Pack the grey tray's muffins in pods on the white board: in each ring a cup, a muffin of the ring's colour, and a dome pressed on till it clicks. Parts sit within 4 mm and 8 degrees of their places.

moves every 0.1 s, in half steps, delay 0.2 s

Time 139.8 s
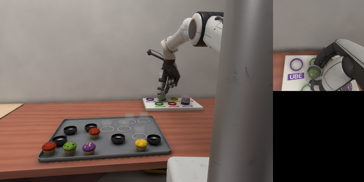C513 R537560527473596490547522586049t522530677i534600678m509601678r486558586l469557578e554483399

R496502465482514515500
R496500465485514514500
R496498467485512514500
R496500472487510511500
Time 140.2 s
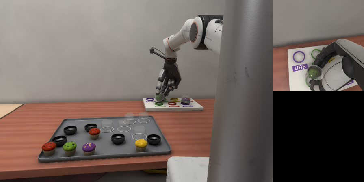C513 R535561519461590481552538576049t522530677i534600678m509601678r486558586l469557578e555484400

R498504476489508510500
R498504480492506509500
R501506487494504506500
hold
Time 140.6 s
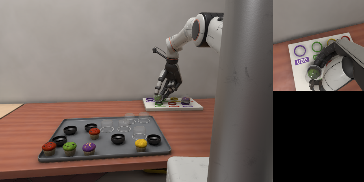C513 R534561514452585477554549569049t522530677i534600678m509601678r486558586l469557578e557483400

hold
hold
hold
hold
hold
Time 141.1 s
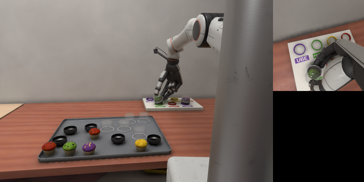C513 R534562514452584476554550568049t522530677i534600678m509601678r486558586l469557578e557483400

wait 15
R502502497
R502504497
R502506497
R502504497
Rt500505499
